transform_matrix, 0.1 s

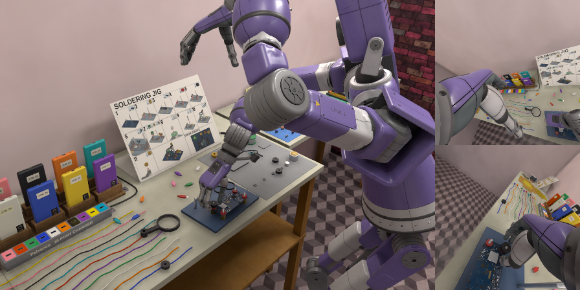R 457 51 54, 0 0 -100, 61 79 0, 37, tips 13 21 124, 24 74 125, 6 72 125, -10 40 62. L 464 111 541, 0 0 -100, -100 0 0, 96, tips 15 12 123, 21 -106 124, 4 -106 125, -13 -107 122. Base. Camera 281 1041 877, 14 -84 -52, -98 -19 3
right matrix: -0.793 0.609 -0.004 0.457 0.609 0.793 0.004 0.051 0.005 0.001 -1.000 0.054; gripper: 0.037; thumb: 0.013 0.021 0.124; index: 0.024 0.074 0.125; middle: 0.006 0.072 0.125; ring: -0.010 0.040 0.062
left matrix: -0.001 -1.000 0.001 0.464 -1.000 0.001 -0.003 0.111 0.003 -0.001 -1.000 0.541; gripper: 0.096; thumb: 0.015 0.012 0.123; index: 0.021 -0.106 0.124; middle: 0.004 -0.106 0.125; ring: -0.013 -0.107 0.122
base: 0.000 0.000 0.000

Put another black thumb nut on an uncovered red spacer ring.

right matrix: -0.794 0.608 -0.004 0.457 0.608 0.794 0.004 0.052 0.006 0.001 -1.000 0.054; thumb: 0.015 0.021 0.124; index: 0.024 0.073 0.125; middle: 0.006 0.073 0.125; ring: -0.010 0.040 0.065
left matrix: -0.001 -1.000 0.001 0.465 -1.000 0.001 -0.003 0.111 0.003 -0.001 -1.000 0.541
